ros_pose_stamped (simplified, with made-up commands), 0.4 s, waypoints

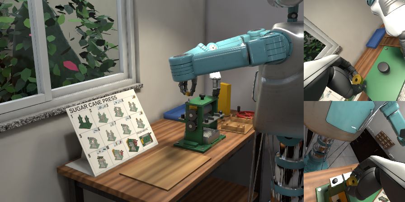R 397 -74 237, 0 0 -100, -57 82 0, 22, tips 15 28 124, 21 66 125, 4 66 124. L 461 76 264, 0 0 -100, -95 32 0, 22, tips 15 -30 124, 21 -68 125, 4 -65 124. Base. Camera -343 1433 647, 58 -77 -26, -80 -60 -2
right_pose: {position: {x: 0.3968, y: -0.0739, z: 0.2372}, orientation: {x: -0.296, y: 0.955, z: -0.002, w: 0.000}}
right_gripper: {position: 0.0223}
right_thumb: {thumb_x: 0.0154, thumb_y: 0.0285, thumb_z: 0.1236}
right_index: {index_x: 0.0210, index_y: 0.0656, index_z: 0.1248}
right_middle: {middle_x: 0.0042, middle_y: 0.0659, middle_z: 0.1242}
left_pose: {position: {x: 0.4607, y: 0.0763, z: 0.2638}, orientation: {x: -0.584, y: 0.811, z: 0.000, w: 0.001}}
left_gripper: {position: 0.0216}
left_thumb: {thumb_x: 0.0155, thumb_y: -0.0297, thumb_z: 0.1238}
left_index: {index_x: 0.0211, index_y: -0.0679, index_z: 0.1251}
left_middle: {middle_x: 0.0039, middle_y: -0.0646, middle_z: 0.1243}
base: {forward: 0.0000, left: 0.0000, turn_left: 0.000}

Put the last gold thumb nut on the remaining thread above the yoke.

right_pose: {position: {x: 0.3977, y: -0.0729, z: 0.2379}, orientation: {x: -0.288, y: 0.958, z: -0.002, w: 0.002}}
right_gripper: {position: 0.0069}
right_thumb: {thumb_x: 0.0184, thumb_y: 0.0554, thumb_z: 0.1136}
right_index: {index_x: 0.0204, index_y: 0.0478, index_z: 0.1188}
right_middle: {middle_x: 0.0042, middle_y: 0.0581, middle_z: 0.1214}
left_pose: {position: {x: 0.4607, y: 0.0763, z: 0.2578}, orientation: {x: -0.583, y: 0.813, z: -0.001, w: -0.001}}
left_gripper: {position: 0.0066}
left_thumb: {thumb_x: 0.0183, thumb_y: -0.0534, thumb_z: 0.1149}
left_index: {index_x: 0.0200, index_y: -0.0498, index_z: 0.1201}
left_middle: {middle_x: 0.0047, middle_y: -0.0584, middle_z: 0.1223}
base: {forward: -0.0001, left: -0.0003, turn_left: 0.000}
